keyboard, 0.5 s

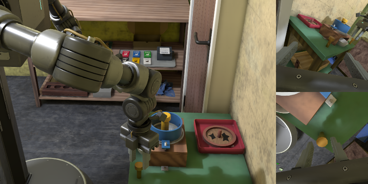R 4 723 770, 0 100 0, 77 0 -64, 41. L -30 732 1224, 63 9 -77, -74 -22 -64, 110. Camera 793, 0 52 85, 100 0 0

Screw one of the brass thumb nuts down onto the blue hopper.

R> f13
